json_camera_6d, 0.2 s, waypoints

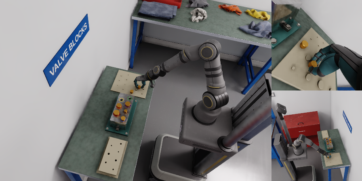R 25 -28 1285, -9 62 78, -92 -35 17, 18, tips 13 24 104, 20 54 105, 5 55 105. Base. Camera 1018, 9 -61 -78
{"arm": {"position": [0.025, -0.028, 1.285], "rotation": [-0.378, 0.706, -0.600, -0.922, -0.347, 0.172], "gripper": 0.018, "thumb": [0.013, 0.024, 0.104], "index": [0.020, 0.054, 0.105], "middle": [0.005, 0.055, 0.105]}, "base": [0.000, 0.000, 0.000]}

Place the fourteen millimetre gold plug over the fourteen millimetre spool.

{"arm": {"position": [0.025, -0.027, 1.286], "rotation": [-0.377, 0.706, -0.599, -0.922, -0.347, 0.172], "gripper": 0.013, "thumb": [0.013, 0.024, 0.104], "index": [0.020, 0.050, 0.105], "middle": [0.005, 0.051, 0.105]}, "base": [0.000, 0.000, 0.001]}
